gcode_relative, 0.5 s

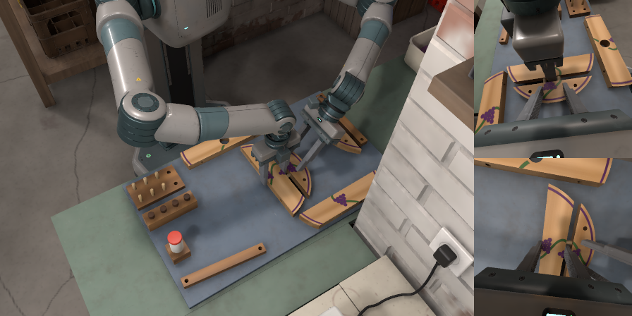R 593 -125 807, 0 0 -100, 16 99 1, 55. L 604 -53 830, -9 -58 -81, -99 16 0, 51. Base. Camera 1108 -698 1966, -44 37 -81, 65 76 -1

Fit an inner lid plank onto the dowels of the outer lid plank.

T1 G91 G1 X0.0 Y0.0 Z0.0 A-0.1 B-0.1 C0.0 S70.1
